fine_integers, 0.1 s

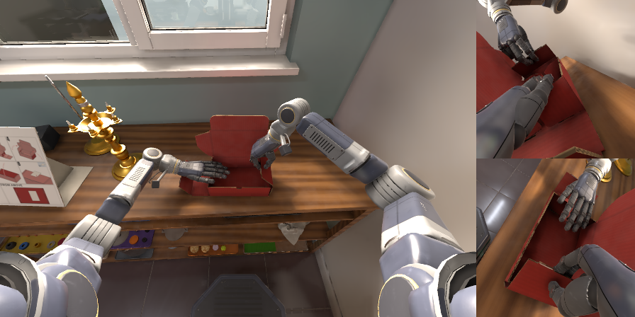R 504 -106 114, -5 -31 -95, 15 94 -31, 0, tips 18 51 118, 23 63 126, 3 67 121, -10 41 66, -21 39 60. L 495 124 2, -10 -48 -87, -3 88 -48, 28, tips 50 -105 74, 27 -143 97, 4 -154 102, -18 -145 97, -40 -123 85. Base. Head 0 50. Camera 109 0 632, 64 0 -77, 0 -100 0
50388,-10603,11435,-2436,-30706,4904,0,1817,5110,11781,2252,6312,12607,314,6737,12137,-986,4064,6581,-2140,3863,5992,49457,12445,176,36,-29428,7476,2825,5002,-10525,7416,2660,-14327,9687,426,-15373,10213,-1762,-14471,9742,-4004,-12281,8493,0,0,0,6,8724

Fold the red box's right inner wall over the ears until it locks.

50468,-10584,11372,-2469,-30695,4872,349,1756,4874,11771,2248,6663,12601,313,7039,12130,-989,4069,6582,-2117,3858,5998,49499,12483,-477,182,-29304,7256,2897,4943,-10503,7551,2667,-14340,9672,415,-15285,10193,-1723,-14406,9792,-4104,-12070,8753,3,-2,-1,4,8721
